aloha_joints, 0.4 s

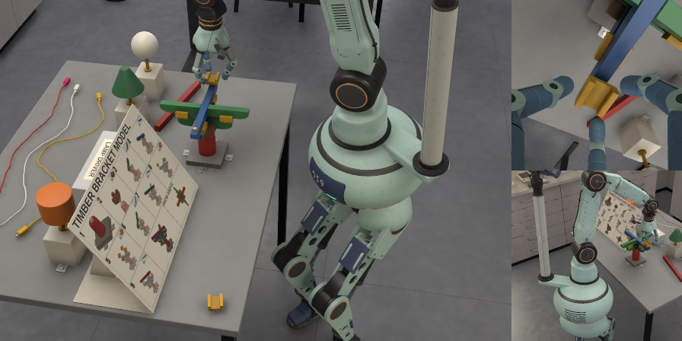R joints 58 3 119 10 52 -19, 202 -318 210, 1 -2 -100, 71 -70 2, 52, tips 0 -34 147, 30 17 146, -29 17 147. Torso joints 249. Base. Camera 955 967 1225, -42 -60 -68, -82 58 -1
[1.008, 0.048, 2.077, 0.172, 0.915, -0.328, 0.36, 0.000, -0.034, 0.147, 0.030, 0.017, 0.146, -0.029, 0.017, 0.147, 0.249, 0.000, 0.000, 0.000]

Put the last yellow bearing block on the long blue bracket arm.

[0.879, -0.072, 2.120, 0.146, 0.975, -0.046, 0.39, 0.000, -0.036, 0.147, 0.031, 0.018, 0.147, -0.031, 0.018, 0.147, 0.249, 0.000, 0.000, 0.000]
